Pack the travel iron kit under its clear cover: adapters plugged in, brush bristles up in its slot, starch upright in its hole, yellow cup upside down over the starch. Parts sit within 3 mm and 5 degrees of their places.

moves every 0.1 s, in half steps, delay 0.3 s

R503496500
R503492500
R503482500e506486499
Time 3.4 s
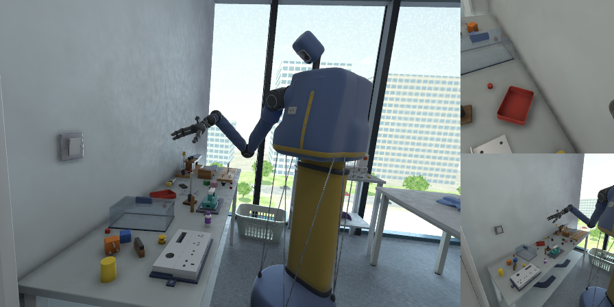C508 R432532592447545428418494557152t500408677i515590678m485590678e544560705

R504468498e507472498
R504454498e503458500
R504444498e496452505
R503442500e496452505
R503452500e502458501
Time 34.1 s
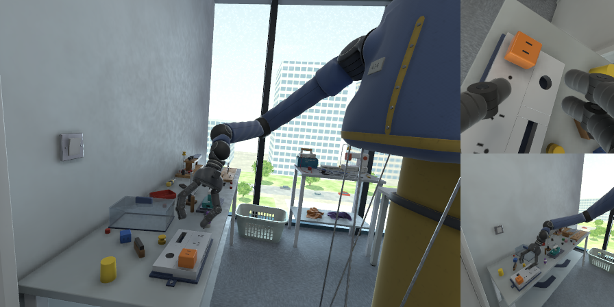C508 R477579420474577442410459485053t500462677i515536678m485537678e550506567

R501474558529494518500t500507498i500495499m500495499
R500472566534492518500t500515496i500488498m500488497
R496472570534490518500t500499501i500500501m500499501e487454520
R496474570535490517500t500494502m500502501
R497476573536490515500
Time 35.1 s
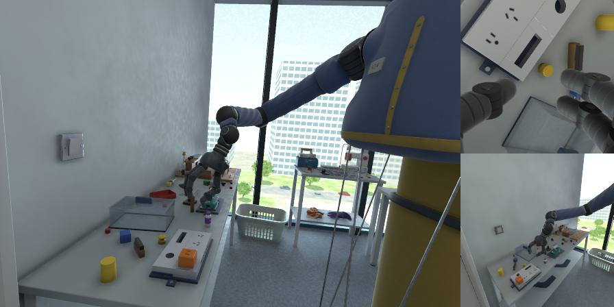C508 R476570449459587474426451454043t500467677i515532678m485532678e546490575

R495486585538488509500
R496486588540488508500
R497488589539488505500
R495486592540488503500
R496488598539488502500
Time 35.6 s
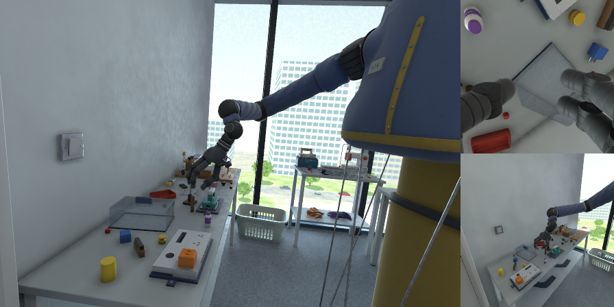C508 R474566472450587498438463431044t500466677i515533678m485532678e545482579

R494486599538486499500e512466524
R495486605538484494500e508444526
R494486609536484490500e514442531
R493486611533484487500e524444534
R496486608529484485500e529444535
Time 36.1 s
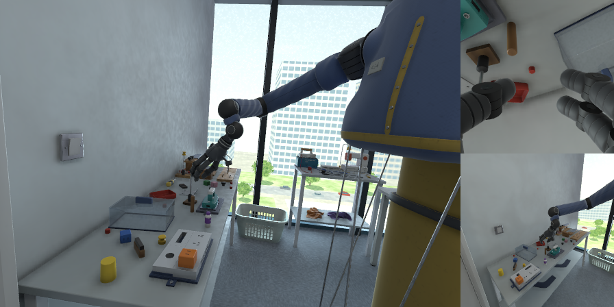C508 R472564498447582520448487415044t500466677i515533678m485532678e547475583

R494484606526486482500e533450536
R494486606524484478500e540460536
R493488608521484476500e545464537
R494490609516482472500
R493490611516482469500
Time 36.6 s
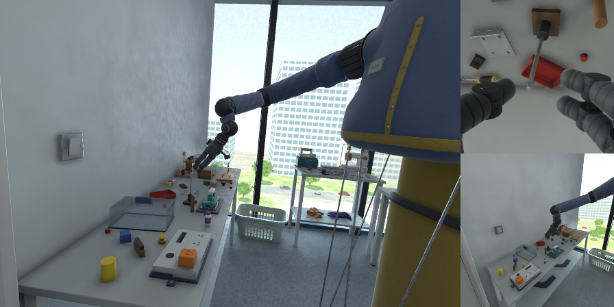C508 R469561528452580535463518409044t500466677i515533678m485532678e553460592

R493496608512482469500
R492502602510482467500
R492510602508482466500
R494518596506482466500
R493526591503482467500
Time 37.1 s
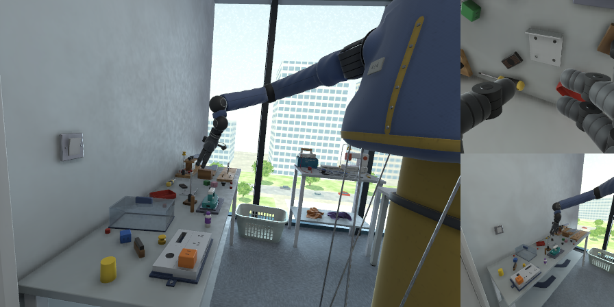C508 R467559558467585541486538409044t500466677i515533678m485532678e563452600

R495532589501482466500e479502489
R495540582500482464500e472512484
R495544579498482466500e463520476
R496550575496482466500
R492552572496482466500
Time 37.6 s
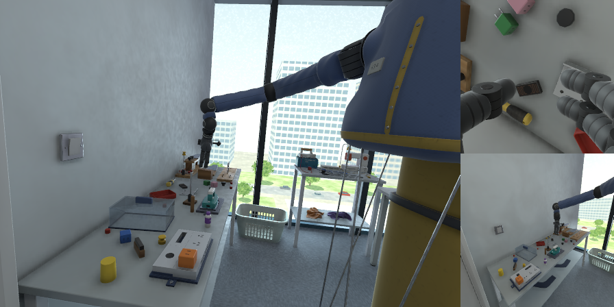C508 R465566584488591540515542410044t500466677i515533678m485532678e562451600

R496558570493484467500
R496560568493484467500e419528438
R497554563492486468500e404520424
R495546556494486472500e399522412
R497538550494488478500e407534408
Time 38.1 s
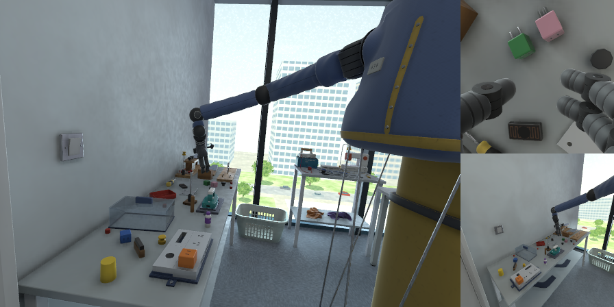C508 R463579603509593536539530413044t500466677i515533678m485532678e550458591

R495526539495490484500e415546407
R499514524497494488500
hold
R506498499
hold
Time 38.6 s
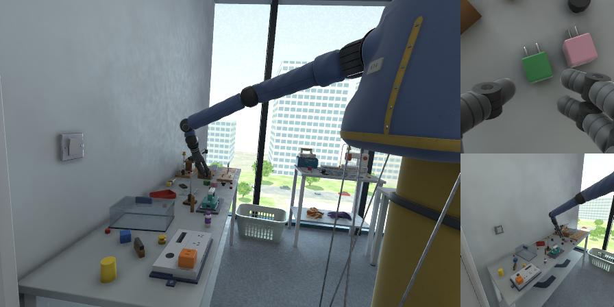C508 R461595620530591530555509417044t500466677i515533678m485532678e529464571

hold
R505508494502496501500
R509520492502492501500
R513530493500492500500
R514536495499492502500
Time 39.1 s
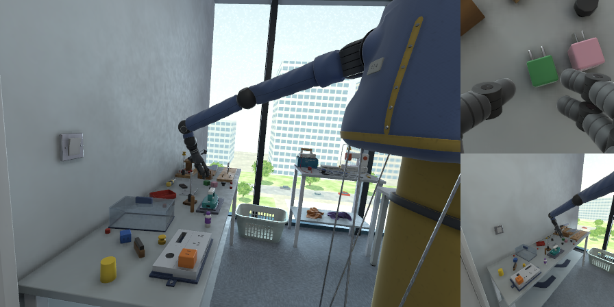C508 R461596621532590530556507418044t500466677i515533678m485532678e526466567

R512536497500494503500
R510528500
R510520500
R506512499500500500500
hold
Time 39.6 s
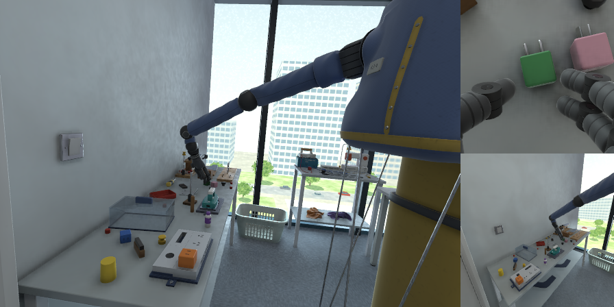C508 R463605621529590532562508422044t500466677i515533678m485532678e528469568

R502498497
Rm500501501
hold
hold
R508498499
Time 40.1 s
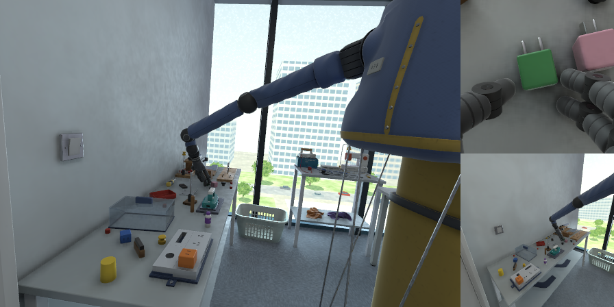C508 R464608621529590532562508422043t500466677i515533678m485532677e527472566

R510498500
Rm500502501
Rm500503501
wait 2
Rt500508500i500491500m500493501
Rt500502499i500498499m500499500
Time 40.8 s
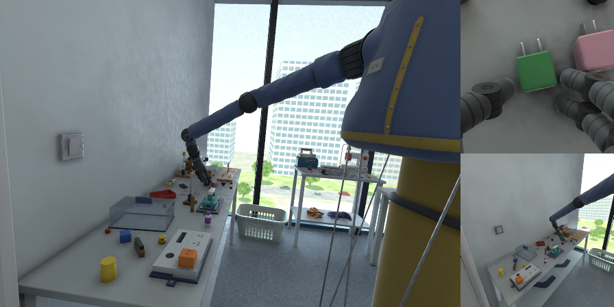C508 R464608621529590532562508422043t500466677i515533678m485531678e528472567

Rt500509498i500493498m500493499
Rt500516495i500488497m500487497
Rt500521493i500484495m500483495
Rt500512496i500488497m500491497
R505488496i500486496m500497499
R504478498t500512496i500483495m500499500
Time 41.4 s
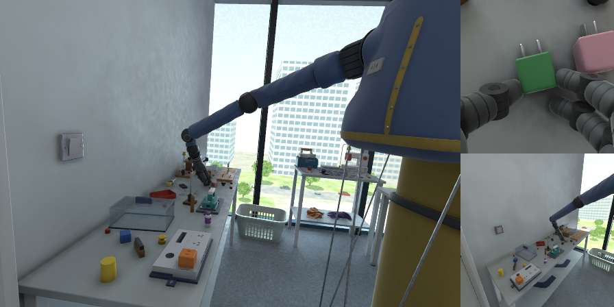C508 R464608622529590532562508422028t500475675i515527677m485524677e528472567

R504460495t500506498i500487496m500503501
R504440488500498503500t500502500i500491498m500506502
R508426476498496506500
R510422457494492511500t500504499i500490498
R510428447495490514500t500509497i500488497m500498500
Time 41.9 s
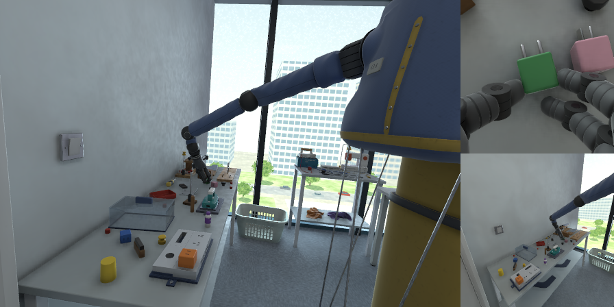C508 R464605621529590533562508422022t500477675i515528678m485514674e529469570

R509444452496492512500t500511496i500487496m500496499
R505462464497494508500t500513495i500486495m500494498
R502482481t500514495i500484495m500494498
Ri500483495m500496499
R503498500498500499500t500507498i500487496m500503501
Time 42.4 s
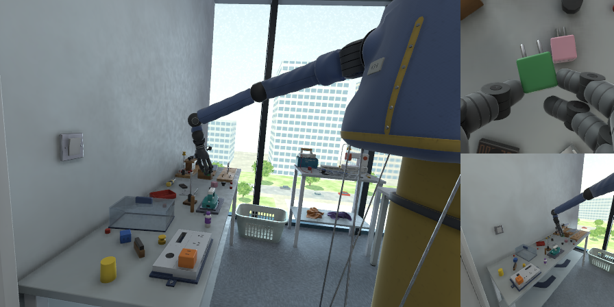C508 R466586610517593532566513427024t500476675i515527678m485517675e545453588

Rt500502499i500490497m500508502
hold
Rt500506498i500488497m500501501
Ri500489498
R502494497
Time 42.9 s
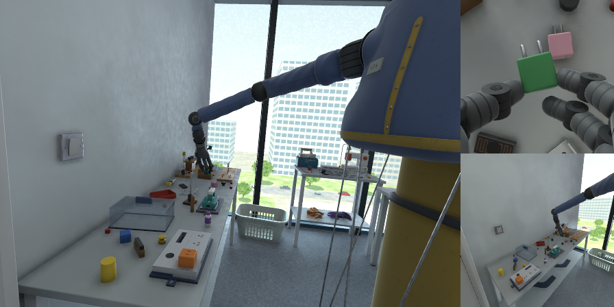C508 R466585610516594531567513427025t500476675i515527678m485518675e546452590

hold
hold
hold
R505488481501502506500
R506478459499504512500
R508466433499508522500
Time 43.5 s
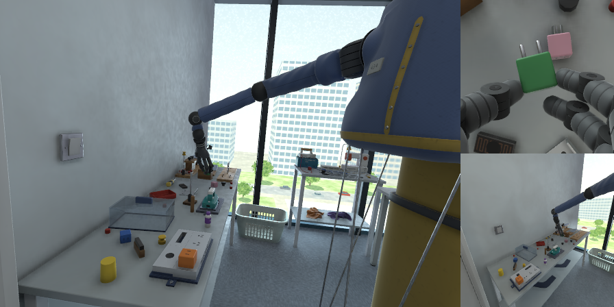C508 R466585609516594531567512427024t500475675i515527678m485517676e546452590

R513458411495510529500
R514454400496512532500t500508498i500488496m500499500
R514454397493512532500t500510497i500486496m500498499
R512460393493512532500t500512496i500485495m500496498
R513466391491512531500t500514495i500483494m500495498
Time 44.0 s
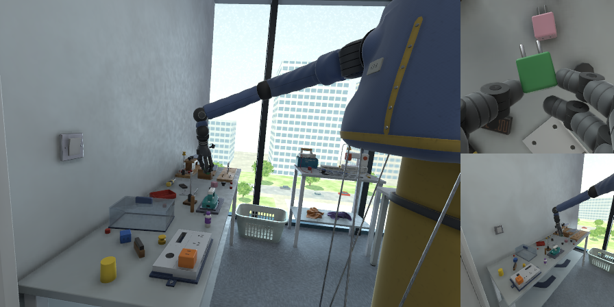C508 R467579597504595530561521424024t500475675i515527678m485517676e556448597

R512470389490512533500t500516495i500481494m500495499
R512474389488512531500t500517494i500479493m500495499
R514478390490512530500
R514482387490512530500t500517494i500476492m500496499e504502501
R512488389488512529500i500477492m500498499e498504499
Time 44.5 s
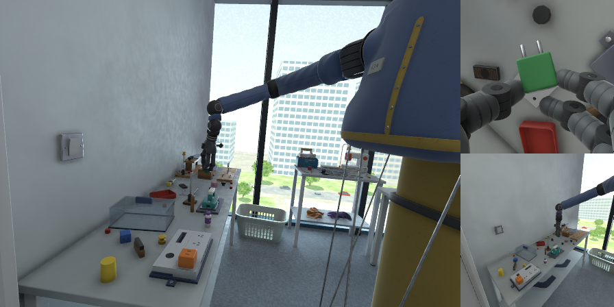C508 R469570572482595526546531417021t500477675i515527678m485513674e569445604

R511490387486510527500t500514495i500478493m500501500
R514490387486510527500i500480494
R515492388488510526500i500479494
R512492389488510526500i500478493
R512492386486510525500t500511496i500480493m500502501e466528479
